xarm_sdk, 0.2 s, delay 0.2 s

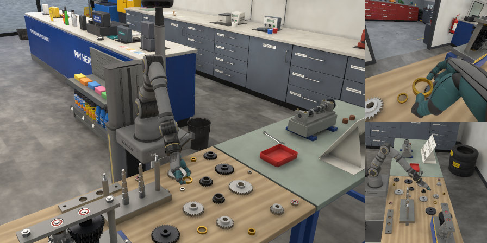R 567 -131 996, 49 31 -82, 54 -84 0, 20, tips 14 16 91, 14 61 92, 5 38 55. Base. Camera 1442 -781 1733, -74 53 -41, 58 81 0
arm.set_servo_cartesian([566.9, -131.4, 996.0, 179.8, -35.1, 32.6])
arm.set_gripper_position(215)
arm.move_thumb(13.8, 16.3, 90.8)
arm.move_index(14.1, 60.9, 92.0)
arm.move_middle(5.1, 37.5, 54.9)
base.move(0.0, 0.0, 0.0)

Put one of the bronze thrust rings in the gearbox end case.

arm.set_servo_cartesian([511.8, -209.8, 1052.8, 180.1, -35.2, 28.1])
arm.set_gripper_position(185)
arm.move_thumb(13.7, 17.2, 89.8)
arm.move_index(14.1, 57.9, 91.0)
arm.move_middle(5.0, 37.6, 54.8)
